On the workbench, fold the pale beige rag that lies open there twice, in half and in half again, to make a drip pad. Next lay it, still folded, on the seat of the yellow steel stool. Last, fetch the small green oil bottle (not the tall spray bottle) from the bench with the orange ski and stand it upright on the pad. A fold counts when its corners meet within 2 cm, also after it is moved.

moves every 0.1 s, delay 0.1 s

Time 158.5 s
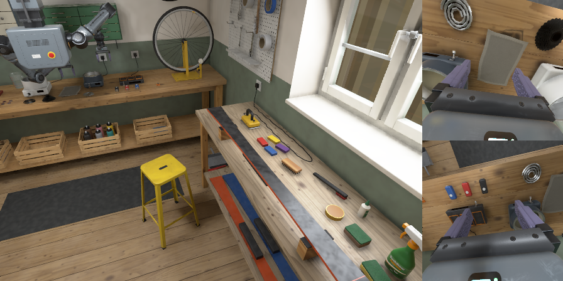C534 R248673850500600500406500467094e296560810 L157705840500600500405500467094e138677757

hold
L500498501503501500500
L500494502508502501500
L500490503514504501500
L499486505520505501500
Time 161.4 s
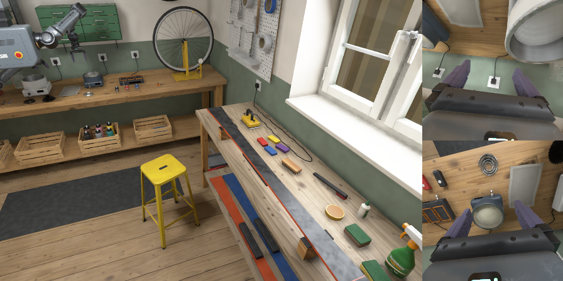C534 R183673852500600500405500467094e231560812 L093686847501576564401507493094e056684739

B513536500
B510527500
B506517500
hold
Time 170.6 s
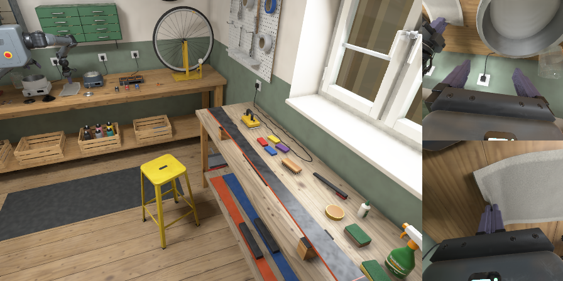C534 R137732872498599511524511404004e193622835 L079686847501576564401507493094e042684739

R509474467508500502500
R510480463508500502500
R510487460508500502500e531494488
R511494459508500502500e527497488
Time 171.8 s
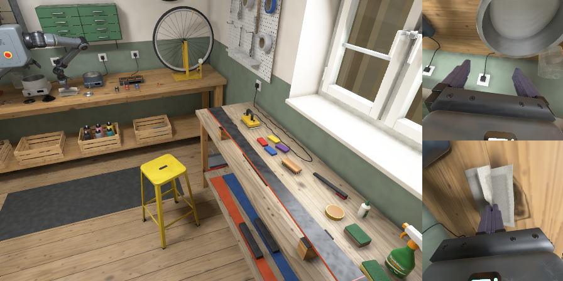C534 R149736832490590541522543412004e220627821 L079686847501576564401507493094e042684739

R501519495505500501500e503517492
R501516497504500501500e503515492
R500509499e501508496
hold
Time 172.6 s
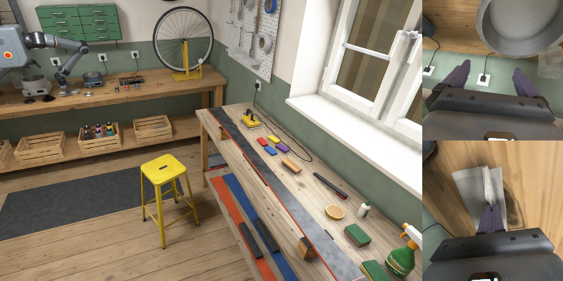C534 R149743830489588546521547415004e220633819 L079686847501576564401507493094e042684739

hold
hold
hold
hold
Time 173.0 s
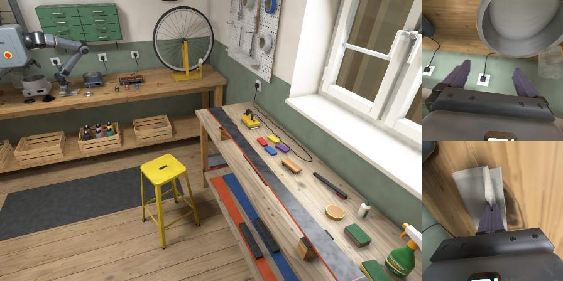C534 R149743830489588547521548415019e220633819 L079686847501576564401507493094e042684739

hold
R500498499
R502491492e509498494
R503484487499501500500e514496491
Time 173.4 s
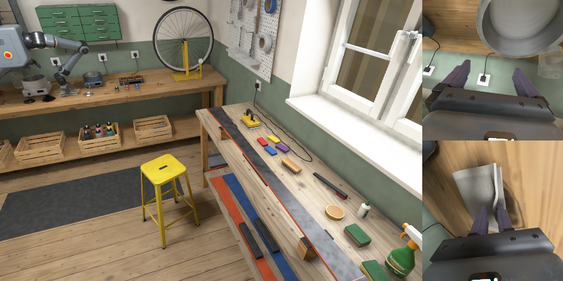C534 R150741829489588547522548415024e222633818 L079686847501576565401507493094e042684739

R502482488497509502500
R498482494495517503500
R496485500493521504500
R496488504493523504500
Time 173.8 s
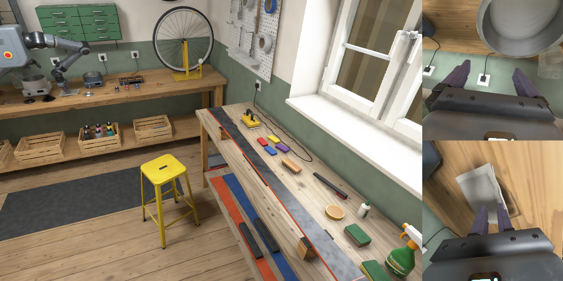C534 R149734825494591542501542409024e224635815 L079686847501576564401507493094e042684739

R497490506492525504500e480512509
R495489508491529505500e476508514
R493487509490532505500e474503517
R492487509489533505500e475491521
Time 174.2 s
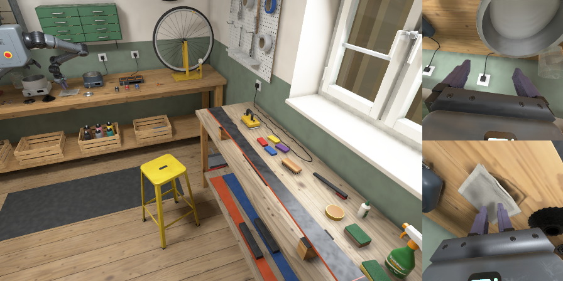C534 R147728828502595531459529413024e215638820 L079687847501576564401507493094e042684739

R492486509489534505500e478479523
R492486509489534505500e484474520
R491486507490533506500e488472516
R490487507490532506500e493479510
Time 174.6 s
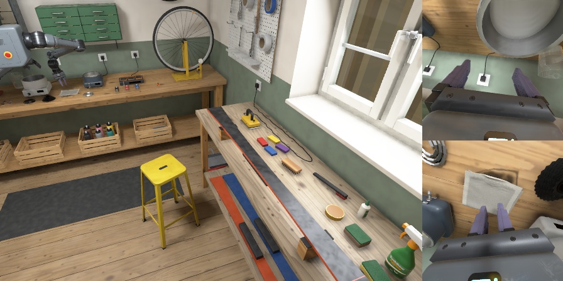C534 R143722832505599513419511442024e208628828 L079686847501576565401507493094e042684739

R491488507490530505500e499489504
R493490505492523504500e502494501
R495493504495515503500
R497497502498508502500
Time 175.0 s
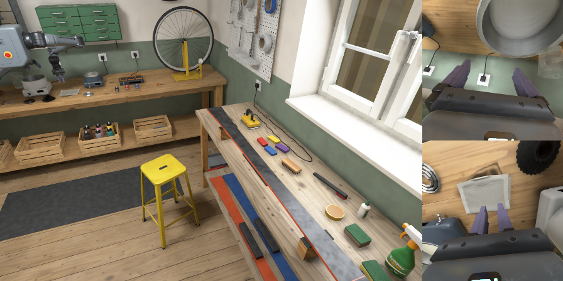C534 R140718835500600500404500474024e208624829 L079686847501576564401507493094e042684739

hold
R500500499
hold
R499503500500499500514
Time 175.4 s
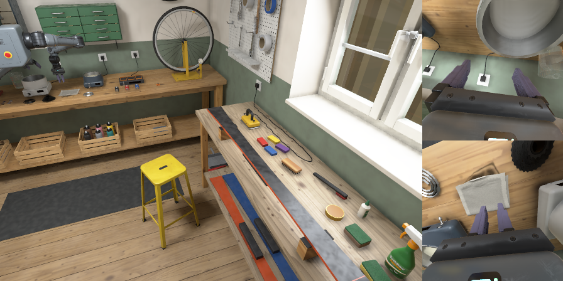C534 R140717835500600500403500476024e208624829 L079686847501576564401507493094e042684739

R496512498
R492522495
R487532493
R485538492
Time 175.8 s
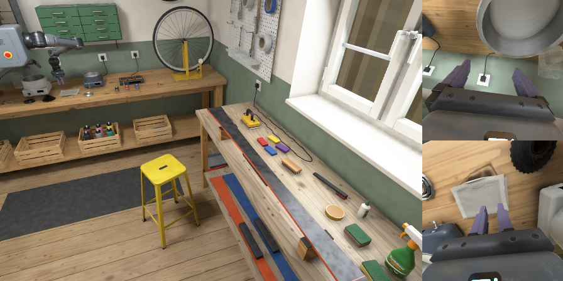C534 R136727833500600499403500475034e204630829 L079686847501576564401507493094e042684739

R488534494
R493528497
R496524498
R498521499e493508499
